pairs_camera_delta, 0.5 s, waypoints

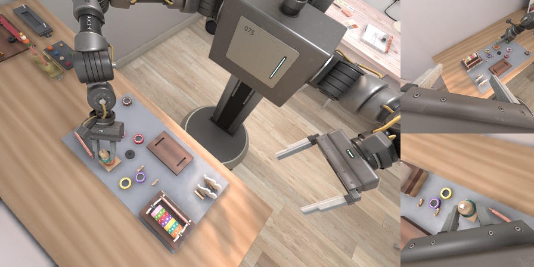R -314 71 664, -18 85 49, -98 -13 -14, 37. L 191 94 410, -82 45 35, -16 -77 62, 110. Camera 1566, 18 -41 -89

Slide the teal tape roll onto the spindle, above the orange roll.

R: position x=-6 y=+13 z=+30 rotation rx=-0.1 ry=+0.0 rz=+0.0 grip=-3 | L: position x=+0 y=+0 z=+0
